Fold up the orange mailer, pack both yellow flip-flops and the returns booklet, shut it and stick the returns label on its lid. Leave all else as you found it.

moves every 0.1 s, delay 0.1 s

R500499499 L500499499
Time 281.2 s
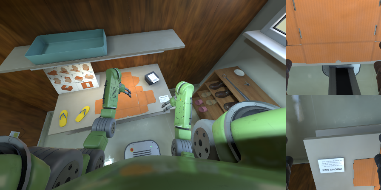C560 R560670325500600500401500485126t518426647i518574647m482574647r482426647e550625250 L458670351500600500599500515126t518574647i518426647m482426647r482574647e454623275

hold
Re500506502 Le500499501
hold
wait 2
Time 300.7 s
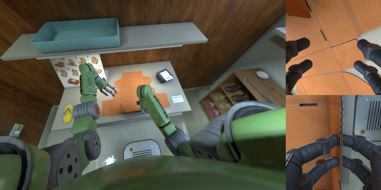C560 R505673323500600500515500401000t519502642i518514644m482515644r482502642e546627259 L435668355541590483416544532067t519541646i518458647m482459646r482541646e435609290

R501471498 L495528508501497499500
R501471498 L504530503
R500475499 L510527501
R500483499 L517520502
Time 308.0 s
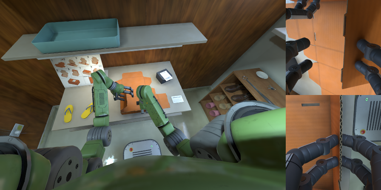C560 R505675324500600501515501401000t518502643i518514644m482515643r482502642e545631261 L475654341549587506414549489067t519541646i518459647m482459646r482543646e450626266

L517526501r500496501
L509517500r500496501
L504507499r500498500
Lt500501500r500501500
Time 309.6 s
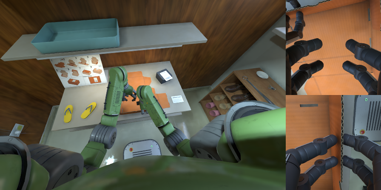C560 R505674323500600500515500401007t518496644i518519645m482519644r482497643e545630259 L478653334511599500403511520020t518519644i518483643m482484643r482516643e458618262

R506471493498504500500t500475503i500520502m500520502r500474503 L497508477501531503500t500505502i500492503m500492503r500509503
R513477496496509500500t500476501i500521501m500522501r500475502 L498508478501530503500m500495502
R521486500493516500500t500480501i500519501m500520501r500479501 L498509478502530503500m500495502r500505502
R529494504490522499500i500512500m500512500 L498509478502530502500
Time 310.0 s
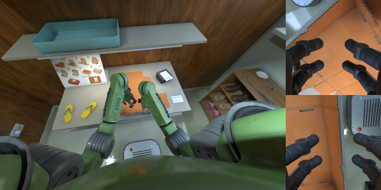C560 R509664321499600497506497400055t518469646i518539647m482540646r482471646e546626260 L477656326507600499418507556031t518524646i518477646m482477646r482523646e457618256

R534499506488525499500t500493500i500505500m500504500r500492500 L497508478501530502500
R535500506487527499500i500499500m500499500r500496500 L497508477501530503500
R536500505487528499500i500497500m500497500 L497508477502530503500
R537500505488527499500i500496500m500496500 L497509478502529502500
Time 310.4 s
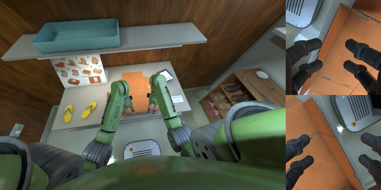C560 R525664324494597477463477410071t518459646i518546647m482547647r482460647e547616264 L476660315503600499455502590033t518524646i518475646m482476646r482524647e455618244

R537501505488527499500i500495500m500495500 L498512482501526502500
R534501505489526499500m500495500 L498516487501521502500
R521500503493516499500 L498523496501512501500
R507500500 L498528504500504500500
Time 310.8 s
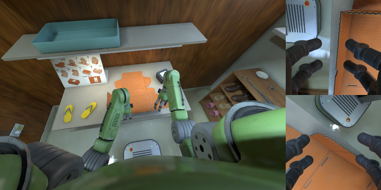C560 R538664326485593466436465431067t518459646i518542647m482542647r482459647e549609270 L475666310500600500484500599033t518524646i518475646m482476646r482524647e453619238

R500500499500500499500 L498527508
L498523508
L499514504501500500500
L500504501
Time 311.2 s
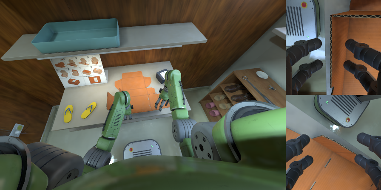C560 R538664326486593466435465432067t518459646i518542647m482541647r482459647e550608270 L474677313500600499485501599033t518524646i518475646m482476646r482524647e454623239

hold
hold
Lt500498500i500502500m500502500r500497500
Lt500496500i500504500m500505500r500495500
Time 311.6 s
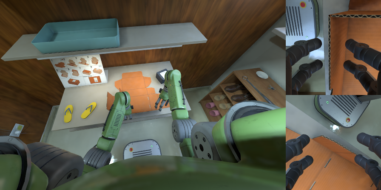C560 R538664326486593466435465432067t518459646i518542647m482541647r482459647e550608270 L474677313500600500485500599033t518524646i518475646m482476646r482524647e453624240

Li500504500r500495500
Lt500496500i500504500m500505500r500495500
Lt500496500i500504500m500505500r500495500
Lt500496500i500504500m500505500r500495500
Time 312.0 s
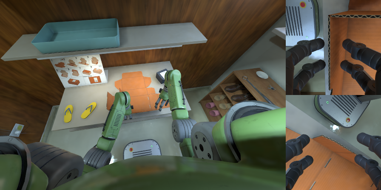C560 R538664326486593466435465432067t518459646i518542647m482541647r482459647e550608270 L474677313500600500485500599024t518519646i518480646m482481646r482519647e453624240

Lt500496500i500504500m500505500r500495500
Lt500496500i500504500m500505500r500495500
Lt500496500i500504500m500505500r500495500
Lt500496500i500504500m500505500r500495500
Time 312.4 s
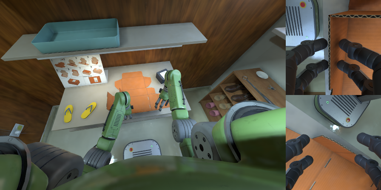C560 R538664326486593466435465432067t518459646i518542647m482541647r482459647e550608270 L474677313500600500485500599014t518514646i518484646m482487647r482513647e453624240

Lt500496500i500504500m500505500r500495500
Lt500496500i500505500m500505500r500495500
Lt500496500i500505500m500505500r500494500
Lt500496500i500505500m500500499r500499499
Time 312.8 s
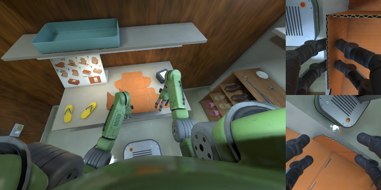C560 R538664326486593466435465432067t518459646i518542647m482541647r482459647e550608270 L474677313500600500485500599005t518509646i518489646m482491647r482509647e453624240

Lt500496500i500501500m500500499r500500499
Lt500496498i500508496m500510495r500489495
Lt500487492i500522488m500525487r500475487
Lt500478486i500534478m500537477r500465478
Lt500477485i500536476m500538474r500463475
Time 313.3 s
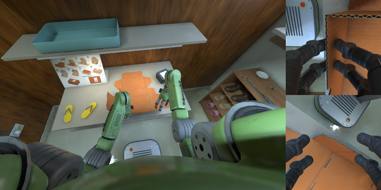C560 R538664326486593466435465432067t518459646i518542647m482541647r482459647e550608270 L474677313500600500485500599000t518506645i518491646m482492646r482506646e453624239

Lt500478486m500537475
Lt500478487i500534477
Lt500479487
hold
R500502498 L499500501
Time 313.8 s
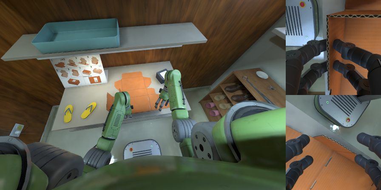C560 R538664326486593466435465432067t518459646i518542647m482541647r482459647e550608270 L474677314500600501485499599000t518505645i518492646m482493646r482506646e453624239

R501505497 L499500503
R501509497 L499500505
R501513497500499500500 L498500506
R500520498e500511499 L498500506e501489506
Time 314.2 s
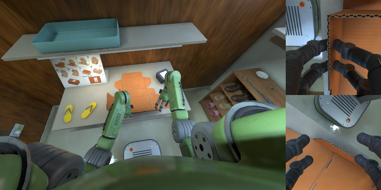C560 R538666325486593466435465432067t518459646i518542647m482541647r482459647e550610270 L474677315501600501485500599000t518505645i518492645m482493646r482506646e454624241

R500527499e500513499 L498501506
R501530502503500500500e501513497
R503528504505500501500 Le500499502
R506515512510500502500
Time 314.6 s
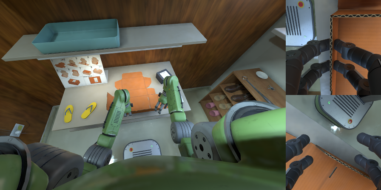C560 R539678326486593467436466431067t518459646i518542647m482541647r482459647e550617269 L474676317501600500485500599000t518505645i518493645m482493646r482506646e454621243

R508502520513500502500
R505496526510501501500
R498495528
R490495527 Lm500534477
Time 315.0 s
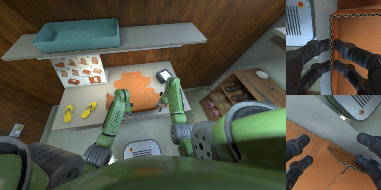C559 R541680334483596479437474427067t518459646i518542647m482542647r482459647e550620270 L474676318501600501485499599000t518505645i518493645m482494645r482507646e454621243

R483495525501500500500m500498500
R477496519 L500502498
R473497511m500498500
R470498503
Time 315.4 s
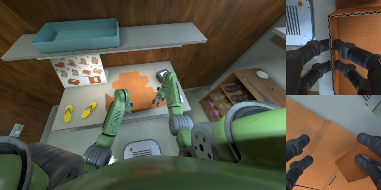C560 R535679344484597480437474427067t518459646i518542647m482541647r482459647e549619279 L474676317501600501484499599000t519505645i518493645m482495645r482508647e454621242

R469499497
R471500491m500501500
R473500486m500502500
R478502482
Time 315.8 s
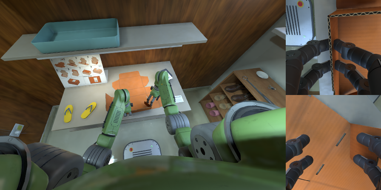C560 R522679344484597481437475427065t518459646i518540647m482539647r482459647e545620280 L474676317501600501484499599000t519505645i518493645m482495645r482507646e454621242

R483502482
R490501487
Ri500504499
hold
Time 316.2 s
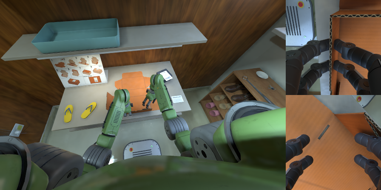C560 R515679338484597481437475427063t518459646i518538647m482541647r482459647e544622275 L474676317501600501485499599000t519505645i518493645m482493646r482505646e454621243

Ri500506500
Ri500507500
R501489499 L500501500
R503472500500501500500i500506500
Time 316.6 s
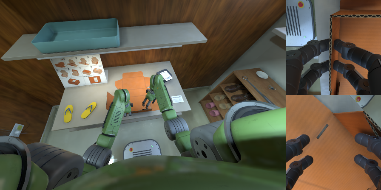C560 R515679337483597480437474427064t518459646i518539646m482541647r482459647e544622275 L474676317501600501485500599000t518505645i518493645m482493646r482505646e454621243

R508465508499502501500i500505500
R513471520498504502500
R520481535496506504500i500499500
R527492547495508506500i500497500
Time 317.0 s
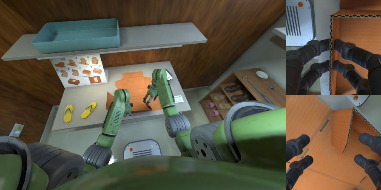C559 R518667341481596480435472429070t518459646i518545646m482541647r482459647e545616279 L474676318501600501485499599000t518506645i518493645m482493646r482506646e454621243

R530499553494509506500i500496500
R530501553495508506500 L501500499
R526505546496507505500 L500495499
R521512535498506504500 L500488499
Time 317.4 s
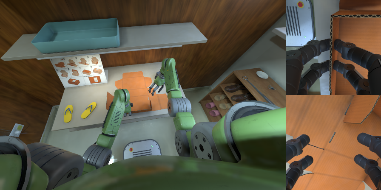C560 R529666362470592473430460441067t518459646i518542646m482541647r482459647e549609301 L474676317501600501485500599000t518506645i518493645m482493646r482506646e454621242

R513520523499505503500 L500479499
R505527512 L500473498
R498530504501502500500 L500471498
R492528499 L500473499
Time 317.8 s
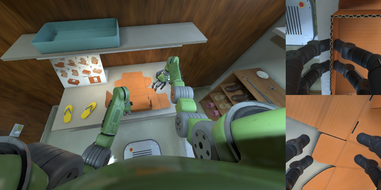C560 R534674373464589471429454447066t518459646i518541646m482541647r482459647e553606314 L474669317500600501485499599000t518506645i518493645m482493646r482506646e454618242

R486522497 L499480499
R481515496 L499487499
R477507496 L499493499
R474502495 L500497499
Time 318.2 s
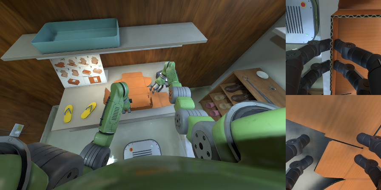C560 R528684373464589472428454447066t518459646i518541646m482541647r482459647e550610315 L474659317500600501485499599000t518506645i518493645m482493646r482506646e454613243

R479500496501500500500 L500508499
R489500497 L500522499
R496499498501500499500r500502500 L500532499
L500534499
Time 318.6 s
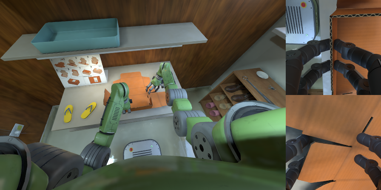C560 R522684372464589473428455447066t518459646i518541646m482541647r482457647e548611314 L474664317500600500485500599000t519505645i518493645m482494646r482506646e455615243

R496494498501500499500r500504500 L500528499
R492487498501500499500 L500519499
R487482497502502498500r500504500 L500510499
R481481497503505496500r500504500
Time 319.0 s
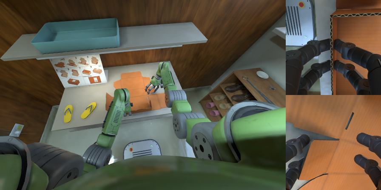C560 R520682372465590474427457447066t518459646i518541646m482541647r482457646e546612311 L474676317500600500484500599000t519505645i518493645m482494646r482506646e454621242

R476483498503509495500
R472487500503513494500r500504500
R471493501503516493500
R470499501503518493500
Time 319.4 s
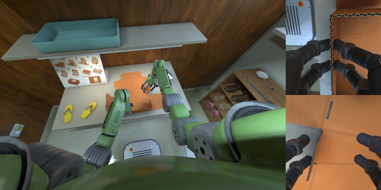C560 R510675372469594483418465455066t518459646i518541646m482541647r482459647e542615307 L474676317501600501484499599000t519505645i518493645m482494646r482506646e454621243

R470505502503518493500
R471509503503518492500
R474514502502515492500
R477518499502509494500
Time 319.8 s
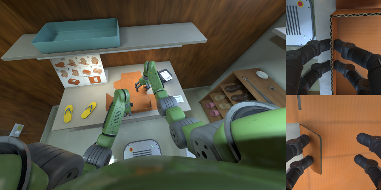C560 R497678373479598495404478480066t518459646i518541646m482541647r482460647e533617303 L474676317501600501484499599000t519505645i518493645m482494646r482506646e454621243

R482520498502504495500r500501500
R487521498501501496500
R493515498
R498507498
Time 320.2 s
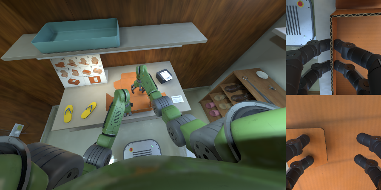C560 R490686373486599497402486486066t518459646i518541646m482541647r482460646e528617304 L474676317501600501484499599000t519505645i518493645m482494646r482506646e454621243

R500504498500500500500r500500501
hold
hold
R501492498 Lm500534478r500463474
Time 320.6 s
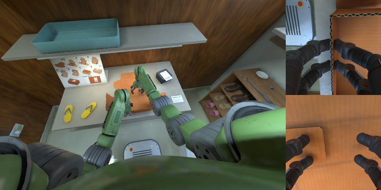C559 R489686374487599498402487486067t518459646i518541646m482541647r482460646e528617304 L474676318501600501484499599000t519505645i518493645m482494646r482506646e454621243

R502474498
R506461499
R511459498500500502500
R521466495499500503500r500499500
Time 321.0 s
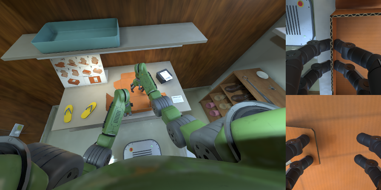C560 R491675373486599498402486486067t518459646i518541646m482541647r482460647e530616302 L474676317501600501484500599000t519505645i518493645m482494646r482506646e454621242

R532475492498499505500r500499500
R545485489498499507500
R555494486498499508500e531506483 Le500501501
R561498484498499509500
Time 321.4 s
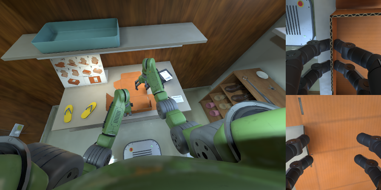C560 R506666369478597497404478485066t518459646i518541646m482541647r482459647e541618297 L474676317501600501484499599000t519505645i518493645m482494646r482506646e454622243

R563499483498499510500
R564500483498498510500
R563500483498498509500
R561501484498499509500 L500501499
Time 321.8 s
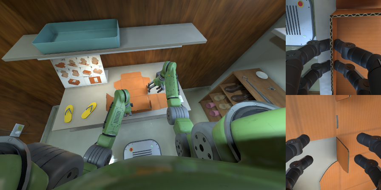C560 R528667364466594495407465484066t518459646i518541646m482541647r482459647e550621291 L474677317501600501484499599000t519505645i518493645m482494646r482506646e454622243

R559502484497499509500 L500499499
R551505486498499508500 L500493499
R539509489499499506500 L500484499
R524515492499499503500 L499473498
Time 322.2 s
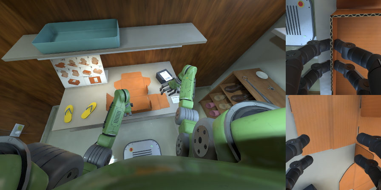C560 R552668358454588492413453484066t518459646i518541646m482541647r482459647e561620289 L474676317501600501485500599000t519505645i518493645m482494646r482506646e454622243

R510520495 L499465498
R498520496500500500500 L499465499
R489517496 L499471499
R482510496 L499481499t500478487i500533478r500463473
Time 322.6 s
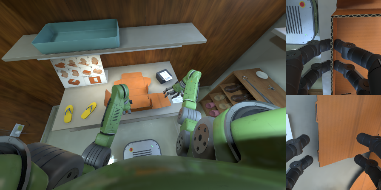C560 R558676356451586490415450484066t518459646i518541646m482541647r482459647e563622289 L474663317500600501485499599000t518506645i518493645m482494646r482506646e454617243

R476504495 L499491499
R475500494 L499502499
R478497495 L499511499
R483496496 L500521499
